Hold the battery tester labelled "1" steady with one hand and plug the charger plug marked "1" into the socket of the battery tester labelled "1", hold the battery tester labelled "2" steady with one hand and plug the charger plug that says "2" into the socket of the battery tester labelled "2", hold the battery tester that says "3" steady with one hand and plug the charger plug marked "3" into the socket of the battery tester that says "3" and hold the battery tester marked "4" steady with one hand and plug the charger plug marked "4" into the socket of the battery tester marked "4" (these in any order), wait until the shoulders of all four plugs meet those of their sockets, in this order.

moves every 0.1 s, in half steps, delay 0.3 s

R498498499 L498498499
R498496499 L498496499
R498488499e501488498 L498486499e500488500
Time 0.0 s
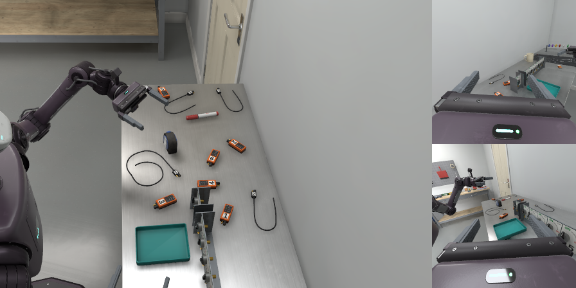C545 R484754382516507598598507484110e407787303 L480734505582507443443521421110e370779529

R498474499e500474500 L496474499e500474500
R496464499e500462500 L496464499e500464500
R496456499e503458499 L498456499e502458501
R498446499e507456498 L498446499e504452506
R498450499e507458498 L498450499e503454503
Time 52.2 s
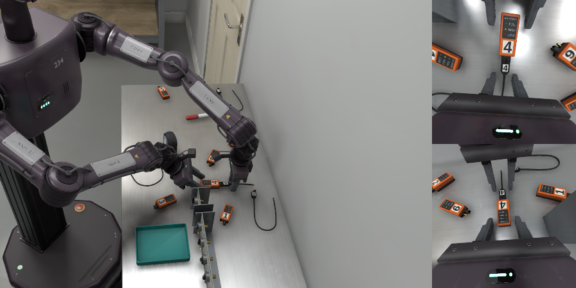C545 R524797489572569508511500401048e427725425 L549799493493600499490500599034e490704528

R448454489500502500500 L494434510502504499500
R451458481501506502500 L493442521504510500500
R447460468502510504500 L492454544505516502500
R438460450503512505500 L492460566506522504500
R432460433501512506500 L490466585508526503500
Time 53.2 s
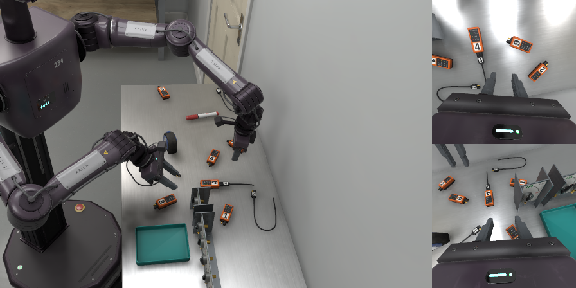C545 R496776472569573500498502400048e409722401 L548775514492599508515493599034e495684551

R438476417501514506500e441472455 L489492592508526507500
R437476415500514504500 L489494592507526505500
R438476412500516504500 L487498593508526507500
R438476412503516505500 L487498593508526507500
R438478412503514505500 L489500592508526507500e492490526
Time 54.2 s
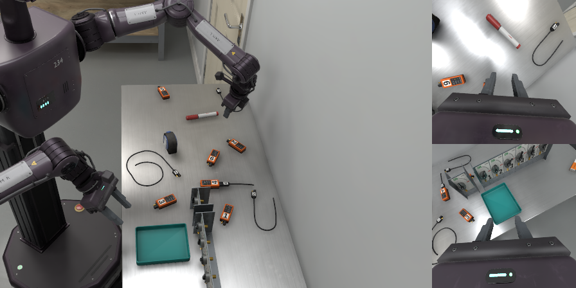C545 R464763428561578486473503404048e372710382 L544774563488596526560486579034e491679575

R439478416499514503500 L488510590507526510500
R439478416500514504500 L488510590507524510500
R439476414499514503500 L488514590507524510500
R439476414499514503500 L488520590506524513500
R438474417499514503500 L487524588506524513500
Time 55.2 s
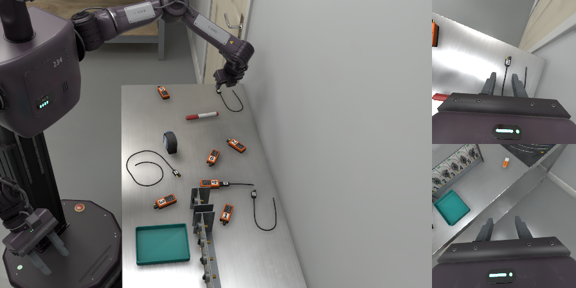C545 R430750381550582470448500414048e322688394 L539783613484589543591496541034e485686590

R494500496500502500500
hold
hold
hold
hold
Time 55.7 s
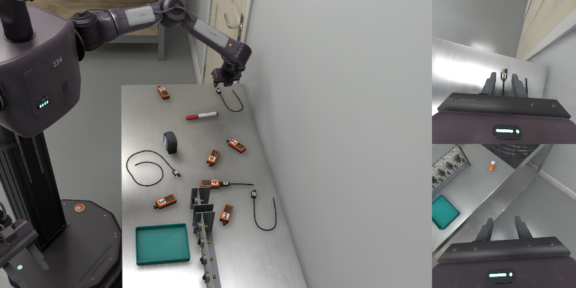C545 R423747372548582468444500417048e316687399 L537788621484586548595500531034e485691591

L499498498
L503500496
hold
hold
hold
L492514511500496500500
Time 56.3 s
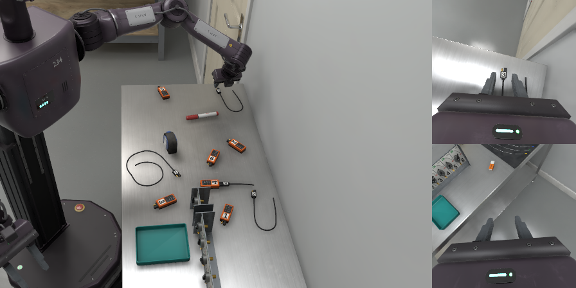C545 R423747372548582468444500417048e316687399 L538788620484587547595500531034e485691591

Re504502498 L487530520499494498500e501528497
L490534520e500532504
L492530520e501526502
L492524515e503520496
R497500499e506506495 L494516510e503514496
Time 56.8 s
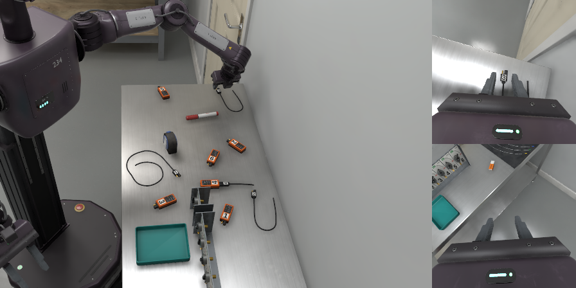C545 R423747372548582468444500417048e316687399 L537794624483587547594500534034e485696591

Le503508496
L497500499500500500500
hold
L498500501502500499466
hold
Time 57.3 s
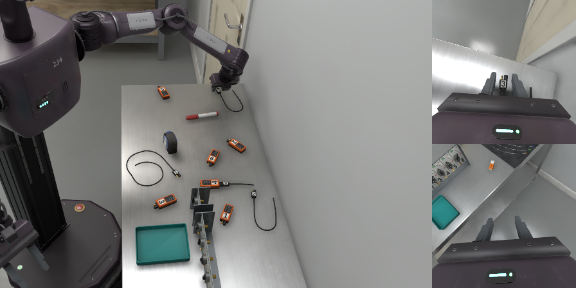C545 R423746372548582468444500417048e316686399 L536798626483587547594500534034e485699591

L496498500500500500500
hold
hold
hold
L497494499
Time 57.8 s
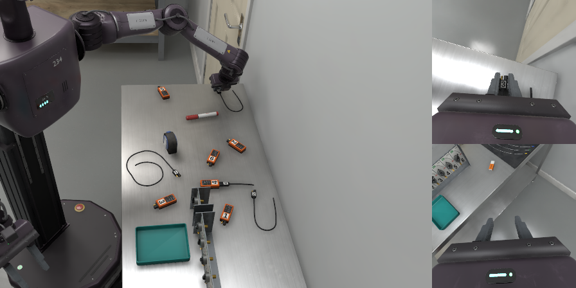C545 R423747372548582468444500417048e316686399 L536798626483587547594500534017e485699591

L497484499
L497470499
L500450496
L501436493
L501434488
L502440486
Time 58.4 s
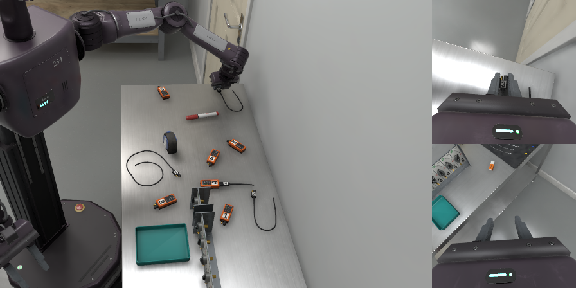C545 R423747372547582468444500417048e316686399 L536795626483587547594500534017e484697593

L504442485e504464489
L503446483e507456483
L500462491e505468487
hold
L496498502
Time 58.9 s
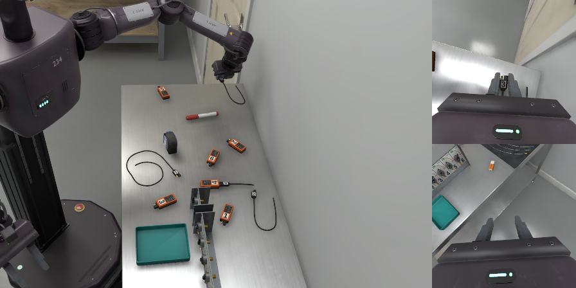C545 R423747372547582468443500418048e316687399 L537779623483587547594500534017e482689595

hold
hold
hold
hold
hold
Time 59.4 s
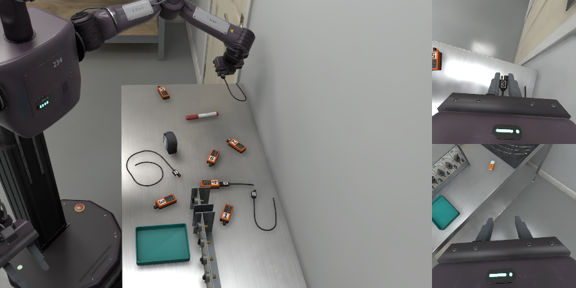C545 R423747372548582468444500417048e316687399 L537774622483587547594500534017e483684594

hold
R508500512505498497486 L501492479493504499500
R520502524511494495500 L506486457483510497500
R529502533517492494500 L511480439476516496500
R534502539521490492500 L513478425471520496500
R540502541521490492500 L513476421471522494500
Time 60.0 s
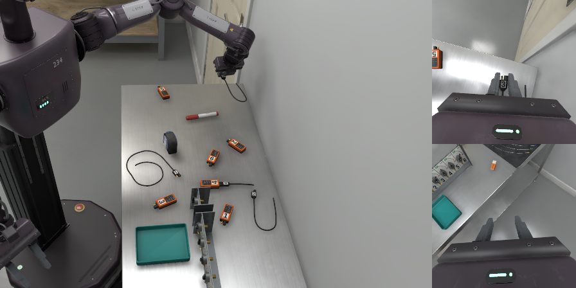C545 R425747374549582471445503417048e317687398 L538773618485588544595501532017e482684595

R541502543521490492500 L512474419471522492500e483488519
R539500543522490491500 L512476419471522492500
R538500542522490491500 L509476418471522490500
R538502542521490492500 L507476419471522490500
R539502543522490491500 L507476419472522489500
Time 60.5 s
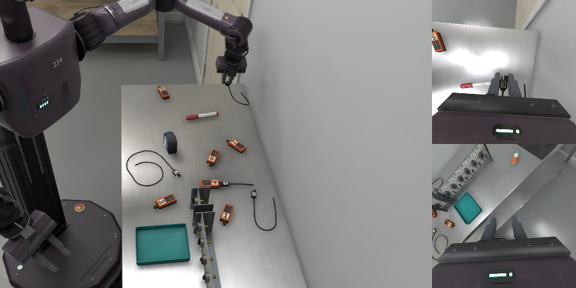C545 R436748384556582491453523415034e322689394 L542767598497598522599501512017e477681601

R538502542522490491500 L505478418473522486500
R540500541521490492500 L502478417473522486500
R540498541522490494500 L501476420473522486500
R538500542523488493500 L500476418474522484500
R538500542523488493500 L499478416475522481500
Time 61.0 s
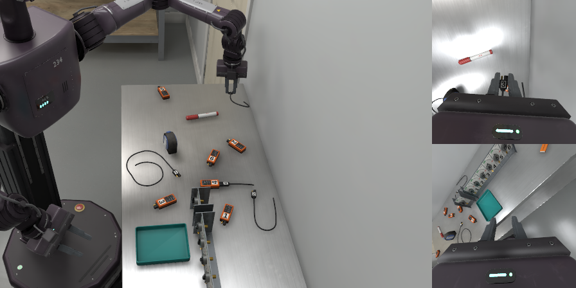C545 R447748396562577514464544418034e328692390 L545762575509599495599490492017e472683607

R537500540522490494500 L498478417475522481500
R537498540522490494500 L494480419475522481500
R538498542522490494500 L491480418477522480500
R538500542522490494500 L489480418477520480500
R538498542522490494500 L488480419476520478500
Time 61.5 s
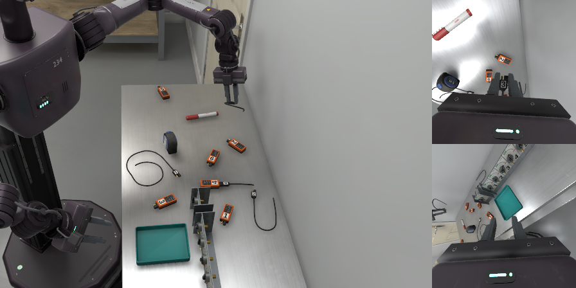C545 R459748407563568536475562426034e338696385 L545756552522593469592470476017e467687611

R537498540522488494500 L485482418477520476500
R535498541522488494500e547516491 L481482420479518475500
R535498541522490494500e546516493 L480484421479516475500
R537496540522490494500e547524497 L477486420479518475500
R535498541522488496500 L475486421478516473500
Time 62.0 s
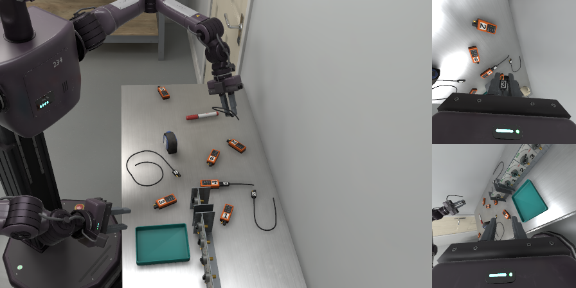C545 R471749420561554558487579440034e352703382 L542750527532576444576444467017e463693615

R535498541522488496500 L472488423480514472500
R533496542522488494500 L468488424480514472500
R533496542522488496500 L466490425481514469500
R533496542522488496500 L463492429481512469500
R532496542521488497500 L462494430481512469500
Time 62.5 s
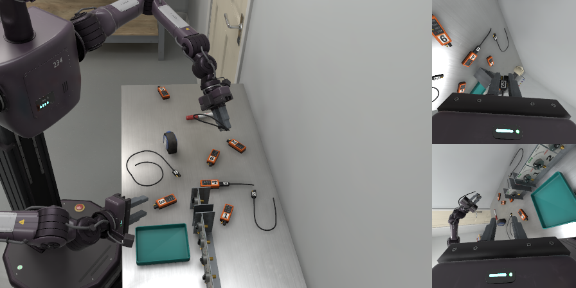C545 R481748430557539573495589455034e362708381 L536747507539557428556423470017e462694616

R532496542521488497500 L460494431481510469500
R532496542521488497500 L456496432481508469500
R530496543521488497500 L453496434481508469500
R528494544522488496500 L449498436480506468500
R524494546522488496500 L448498438480504468500
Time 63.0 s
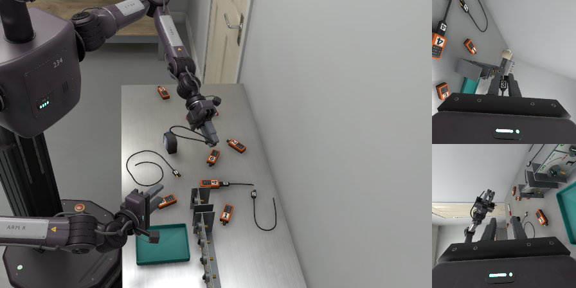C545 R492747443547519586503597476034e380718385 L525745485543528414526405482017e470693609

R522494545520488495500 L448498443481504469500e538562446
R517494540516490497500 L455498453484502472500
R509496533513492498500 L462500467488500479500
R502496519 L478498482492500488500
R498498505502498499500 L491500495
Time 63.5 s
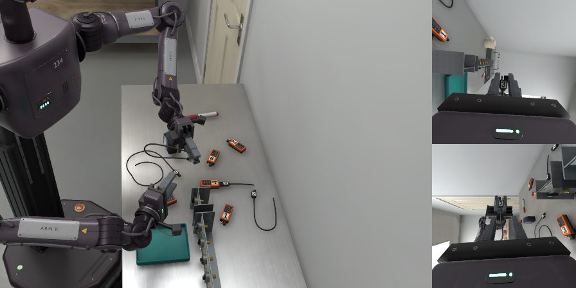C545 R499746453538502593508600495034e391724391 L514745470543503410500400496017e481700597

hold
R497498499
hold
hold
L499498498
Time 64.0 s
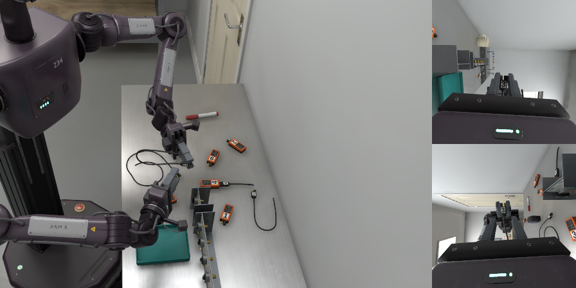C545 R500746457534497594509600499034e395726394 L510745467543496410492400501017e484707591

hold
hold
L498500501
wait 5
R506496517
R515496531501500502500
R516496537
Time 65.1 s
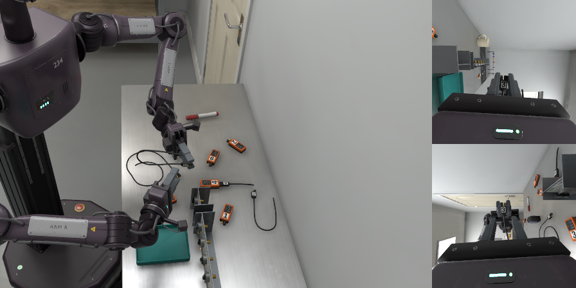C545 R500746457534498594509600499034e395725393 L510745466543496410492400501017e484707591

R512496534
R507498528
R503498521
hold
hold
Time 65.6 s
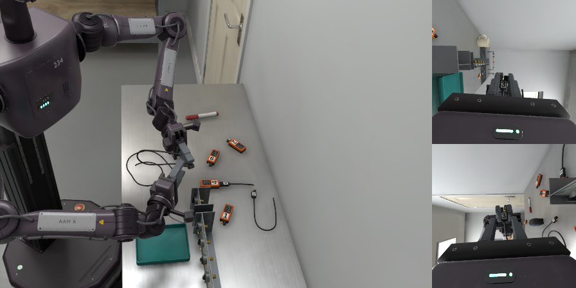C545 R504745465534498594508600500034e399727396 L510745467543496410492400501017e484707591

hold
R496498502500500500466
hold
R497498499
hold
hold
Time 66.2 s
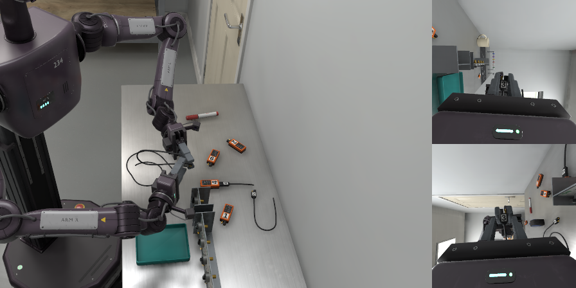C545 R504745467535498594508600500034e400727397 L510745466543496410492400501017e484707591

hold
hold
hold
L497498499499500498517
hold
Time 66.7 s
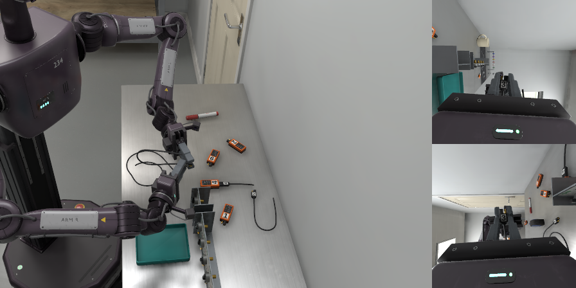C545 R504746467534498594508600500017e400727397 L510745466543496410492400501017e484707591

hold
hold
hold
hold
L493498508
L487500520
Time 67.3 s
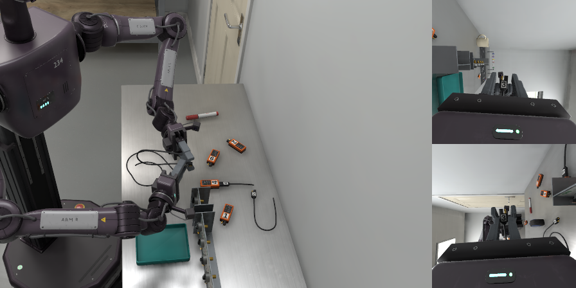C545 R504745467534498594508600500017e400727397 L510745466543495410492400501034e484707591

L482500536
R496498502 L476500547e470502543
R496500500496500497500 L476500543505502497514
R492502497490500494500 L483502528512506492500
R489502492485500492500 L489504514517510485500
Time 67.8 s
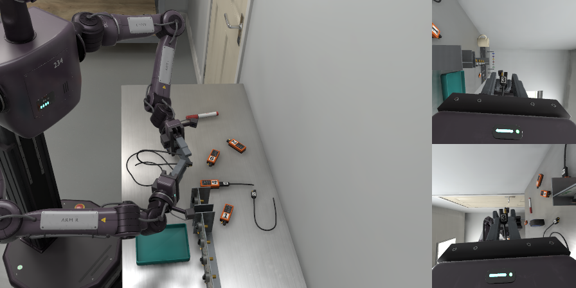C545 R504745467534498594508600500017e400727397 L507746473543495410492400501034e480707598

R488504488480500490500 L488510512522514481500
R487506486474500488500 L489512514523518478500
R484506490473498486500 L492516515524518477500
R486504489476496487500 L497520512524518477500
R486506489476496487500 L499522507522520476500
